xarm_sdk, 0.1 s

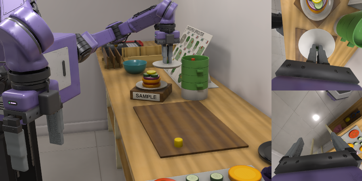R 468 -502 249, 0 0 -100, 0 100 0, 94. L 403 416 207, 0 -1 -100, 81 59 0, 10. Base. Camera 867 -954 543, -39 87 -31, 92 40 -3
right.set_servo_cartesian([467.6, -501.6, 248.5, 180.0, 0.0, -180.0])
right.set_gripper_position(850)
left.set_servo_cartesian([403.4, 416.1, 206.6, -179.8, 0.2, 125.8])
left.set_gripper_position(93)
base.move(0.0, 0.0, 0.0)

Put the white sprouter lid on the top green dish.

right.set_servo_cartesian([467.7, -501.4, 248.6, 180.0, 0.0, -180.0])
left.set_servo_cartesian([430.8, 471.2, 236.4, -180.0, 0.0, 125.9])
left.set_gripper_position(1)
